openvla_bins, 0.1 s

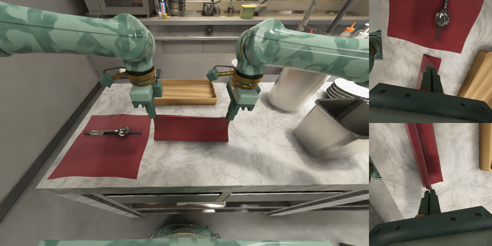R 153 -24 422, -2 66 75, 2 -75 66, 2. L -108 -31 420, 0 66 75, 1 -75 66, 2. Base. Head 0 49. Camera 417, 0 -66 -75

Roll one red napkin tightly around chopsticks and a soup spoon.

128 124 138 128 128 128 0 128 124 139 128 128 128 0 128 128 128 128 128
